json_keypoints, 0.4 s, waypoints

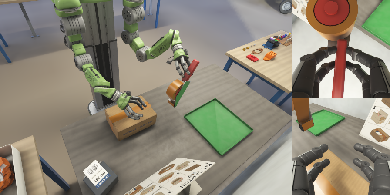R 623 -46 176, 65 59 -47, 67 -74 -1, 52, tips 19 -34 146, 18 34 146, -18 35 147, -18 -34 146. L 636 237 345, 89 -21 -41, -5 84 -54, 15, tips 18 16 145, 18 -16 146, -18 -16 147, -18 15 146. Base. Camera 1088 -370 910, -54 41 -73, 54 84 7
{"right": {"points": [544.1, -116.8, 232.2, 598.4, -19.0, 175.8, 646.6, -72.6, 175.4], "thumb": [18.6, -34.2, 146.3], "index": [18.4, 34.0, 146.3], "middle": [-18.4, 34.6, 146.9], "ring": [-18.4, -34.2, 146.3]}, "left": {"points": [529.2, 262.2, 393.7, 634.8, 251.5, 335.0, 636.5, 221.9, 354.0], "thumb": [18.1, 15.7, 145.2], "index": [18.4, -15.5, 146.1], "middle": [-18.4, -16.3, 146.9], "ring": [-18.4, 14.9, 145.6]}, "base": [0.0, 0.0, 0.000]}

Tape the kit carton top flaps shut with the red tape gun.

{"right": {"points": [534.2, -120.8, 236.7, 589.0, -22.7, 181.2, 637.4, -76.4, 181.1], "thumb": [18.6, -34.3, 146.3], "index": [18.4, 34.2, 146.3], "middle": [-18.4, 35.0, 146.7], "ring": [-18.4, -34.3, 146.2]}, "left": {"points": [517.4, 258.1, 400.4, 624.0, 240.9, 347.0, 624.8, 223.7, 358.2], "thumb": [19.2, -9.1, 133.5], "index": [17.4, 23.6, 119.9], "middle": [-19.4, 25.6, 118.4], "ring": [-19.4, -20.6, 126.2]}, "base": [-3.5, -0.9, -0.001]}
